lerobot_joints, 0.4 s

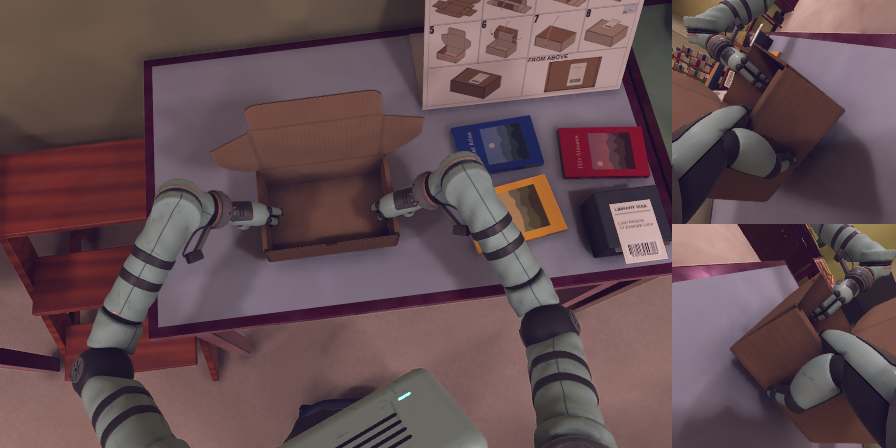R joints 52 22 -18 86 100 -104 -27, 550 -56 54, 14 10 -98, -10 99 8, 3, tips 12 28 103, 18 44 104, 2 44 104. L joints 45 47 -22 94 111 -88 -31, 544 184 61, 17 -8 -98, -7 99 -9, 3, tips 12 -39 102, 17 -55 104, 3 -56 104. Torso joints 177. Base. Camera 200 27 1084, 31 2 -95, -4 -100 -3
{"right_j1.pos": 52.2, "right_j2.pos": 21.7, "right_j3.pos": -18.1, "right_j4.pos": 85.7, "right_j5.pos": 99.9, "right_j6.pos": -103.9, "right_j7.pos": -27.1, "right_grip.pos": 4, "right_thumb_x.pos": 12.0, "right_thumb_y.pos": 28.1, "right_thumb_z.pos": 103.4, "right_index_x.pos": 18.0, "right_index_y.pos": 43.7, "right_index_z.pos": 104.3, "right_middle_x.pos": 2.4, "right_middle_y.pos": 44.2, "right_middle_z.pos": 104.2, "left_j1.pos": 45.5, "left_j2.pos": 47.1, "left_j3.pos": -21.8, "left_j4.pos": 93.9, "left_j5.pos": 110.7, "left_j6.pos": -87.9, "left_j7.pos": -31.0, "left_grip.pos": 4, "left_thumb_x.pos": 12.3, "left_thumb_y.pos": -39.2, "left_thumb_z.pos": 102.4, "left_index_x.pos": 17.4, "left_index_y.pos": -54.8, "left_index_z.pos": 104.3, "left_middle_x.pos": 3.2, "left_middle_y.pos": -55.8, "left_middle_z.pos": 103.8, "t1.pos": 177.0, "forward.pos": 0.0, "left.pos": 0.0, "turn_left.pos": 0.0}

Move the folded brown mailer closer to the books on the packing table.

{"right_j1.pos": 51.9, "right_j2.pos": 21.7, "right_j3.pos": -18.3, "right_j4.pos": 86.8, "right_j5.pos": 99.9, "right_j6.pos": -104.0, "right_j7.pos": -26.5, "right_grip.pos": 0, "right_thumb_x.pos": 14.3, "right_thumb_y.pos": 59.9, "right_thumb_z.pos": 86.5, "right_index_x.pos": 15.8, "right_index_y.pos": 24.6, "right_index_z.pos": 94.1, "right_middle_x.pos": 4.3, "right_middle_y.pos": 35.3, "right_middle_z.pos": 99.0, "left_j1.pos": 44.9, "left_j2.pos": 47.5, "left_j3.pos": -21.5, "left_j4.pos": 94.9, "left_j5.pos": 110.8, "left_j6.pos": -87.7, "left_j7.pos": -30.8, "left_grip.pos": 1, "left_thumb_x.pos": 16.3, "left_thumb_y.pos": -65.3, "left_thumb_z.pos": 86.3, "left_index_x.pos": 16.9, "left_index_y.pos": -36.9, "left_index_z.pos": 97.3, "left_middle_x.pos": 3.5, "left_middle_y.pos": -49.3, "left_middle_z.pos": 101.4, "t1.pos": 177.1, "forward.pos": 58.8, "left.pos": -50.7, "turn_left.pos": -0.6}
